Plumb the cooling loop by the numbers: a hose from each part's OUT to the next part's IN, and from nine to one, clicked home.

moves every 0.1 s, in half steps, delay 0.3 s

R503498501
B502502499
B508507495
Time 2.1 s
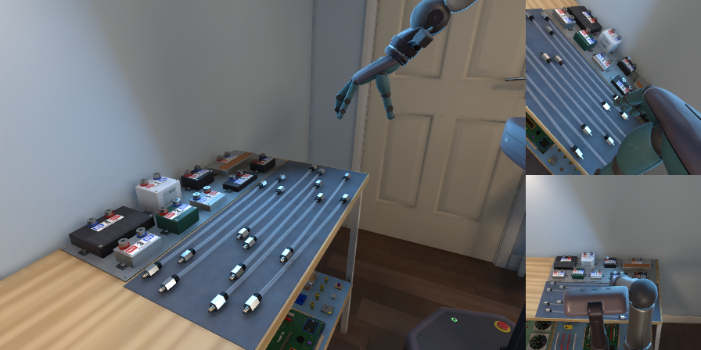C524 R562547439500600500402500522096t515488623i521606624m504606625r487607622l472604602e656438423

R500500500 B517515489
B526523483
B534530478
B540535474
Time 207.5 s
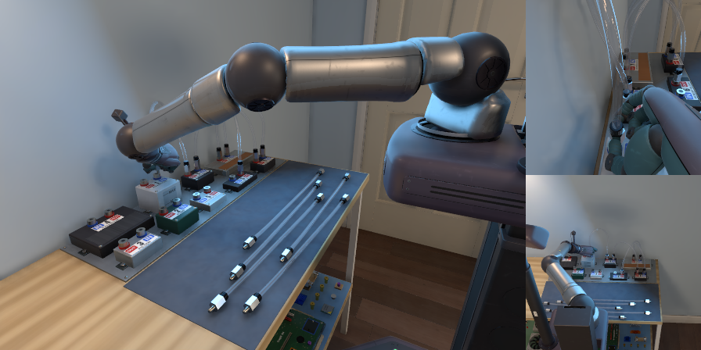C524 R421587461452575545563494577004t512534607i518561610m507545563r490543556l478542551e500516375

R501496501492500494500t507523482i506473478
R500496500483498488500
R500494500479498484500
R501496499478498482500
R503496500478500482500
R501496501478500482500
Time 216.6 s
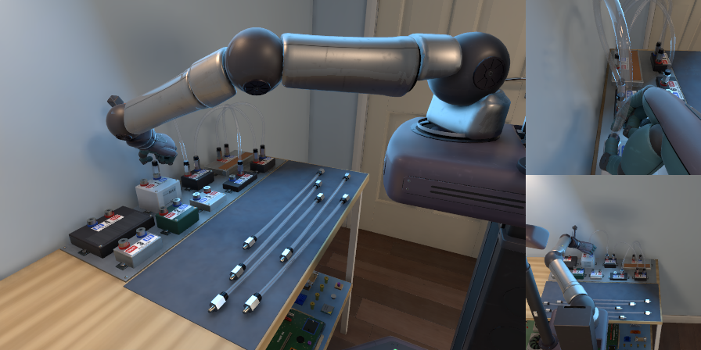C524 R421582461458581541569500573002t518533607i518557609m506543574r490540566l479539559e499510381

R500520503t503524484i505477482m500500497r500500497l500500497
R500524500t503526483i506476481m500500497
R500526500m500500497r500500497l501501498
R500530500t502524485m500500497r500500497l501501498
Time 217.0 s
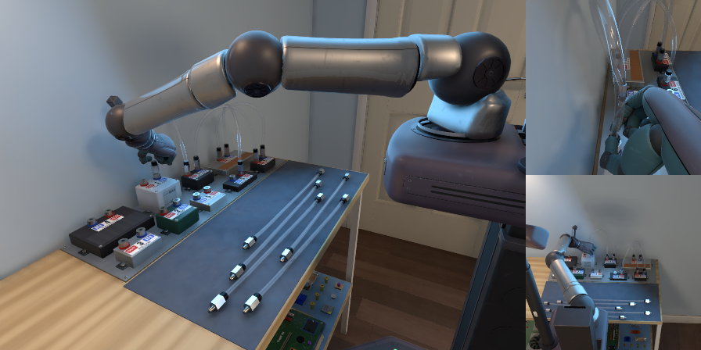C524 R420582461458581541569500573000t518534606i519555608m506543574r490540566l479539559e499512382

R500534500t502524486i505476484m500500497l501501498
R501536499m500500497r500500497l500500498
R500536497m500500497l500500498
R500534497t502522488m500500497r500501497l500500498
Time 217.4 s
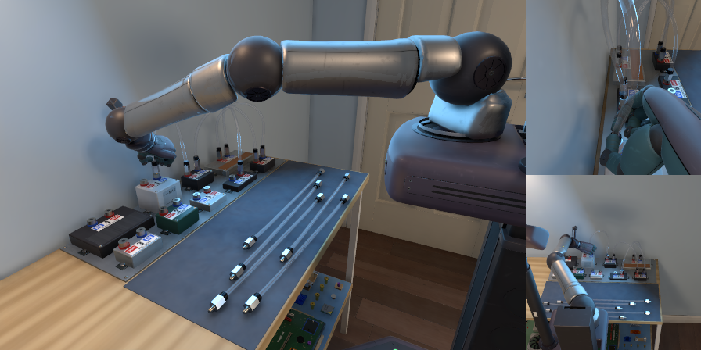C524 R420584461457581541569499573000t519536603i519556606m507543570r490540562l479540555e499514383

Ri505475486m500500497l500501498
hold
Rm500501498r499501498l500501499
Rl500501499
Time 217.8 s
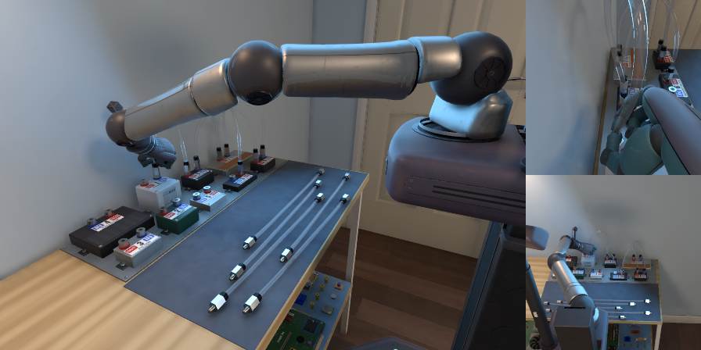C524 R420585461458581541569499573000t519537602i519556605m507543565r490541558l479540553e499515384

R501526499m500501499r499501499
R501518499r500502499
R501512499
R501504499m500501500
R504498499i505475485
R504490499t502523487
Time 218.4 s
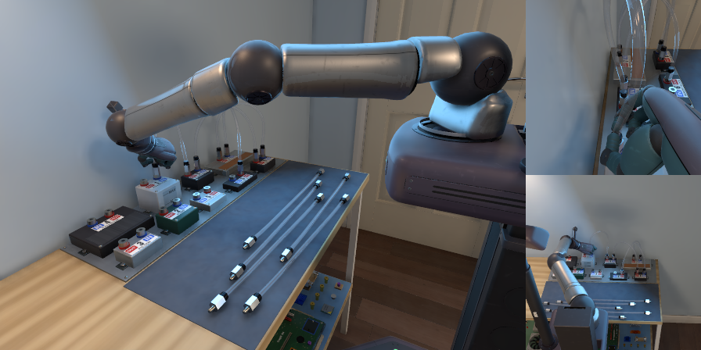C524 R420585461458581541569499573000t519537603i519556605m507545563r490543556l478542551e499515384

R504486499499500501500i506475483
R503488500t503523485
Rt503524484i506475481
Rt503523485i506476482
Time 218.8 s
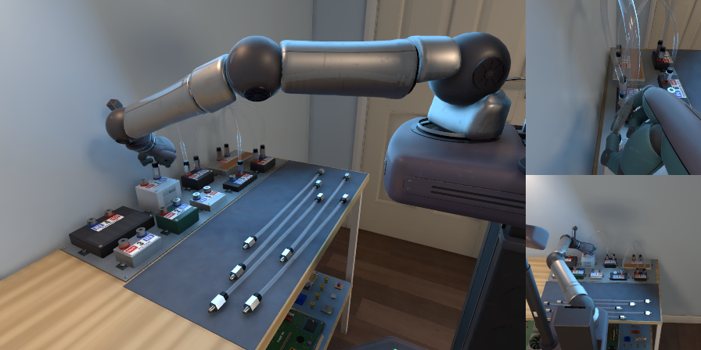C524 R420584461458581541569499573000t519536605i519556607m507545563r490543556l478542551e499513383

Rt502519488i505479486m500500499
Rt502518489i505480487
Rt502517490i504481488
Rt501512494i503487492m500499503r500499502l500499501
Rt500500499i500501498m500499506r500499504l500499503
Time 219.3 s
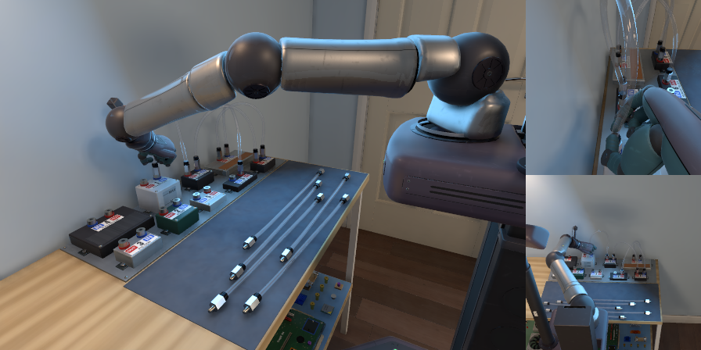C524 R420583461458581540569500573000t518536606i519556608m507545562r490543556l478542551e499512382

Rt499491501i499511499m500499510r500498508l501497506
Rt499489502i498513499m500499508r500499505l501498507
Rt500490502i499511500
Rt500496499i500504500m500500503r500500502
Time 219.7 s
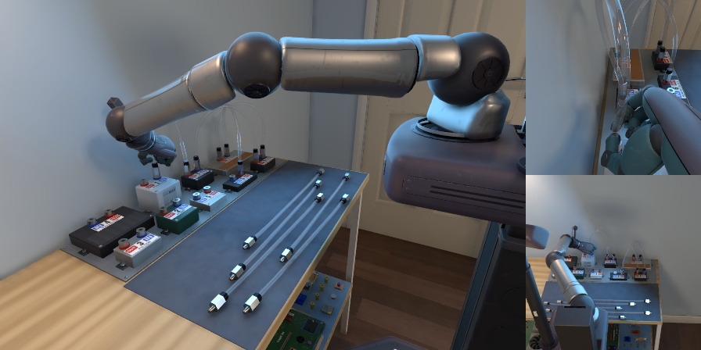C524 R420583461457581540569500573002t518535606i518558608m507544566r490542559l478541553e499512382

Rt500500499l500500501
R506498497i500499500r500500502l500500501
R516490488
R529478475499502501500r500499501
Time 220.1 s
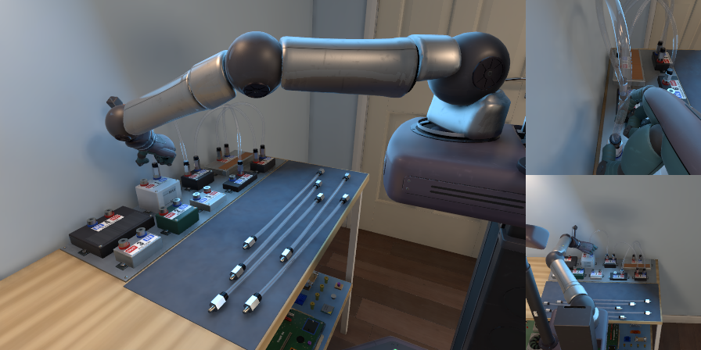C524 R420583461457581540569500573017t517524607i517570607m507543574r490541564l479539559e499512382

R551472463490506501500r500499501
R569472457480512499500
R583484457470518498500
R586496460465522497500
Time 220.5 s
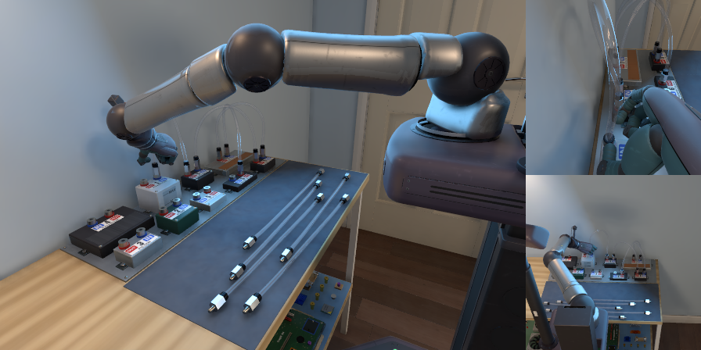C524 R422581459457581540569500572016t517525607i517569607m507544574r490541565l478539560e500509379

R586506466462524497500
R582512470459524497500
R579514473459526497500
R576516473459526497500
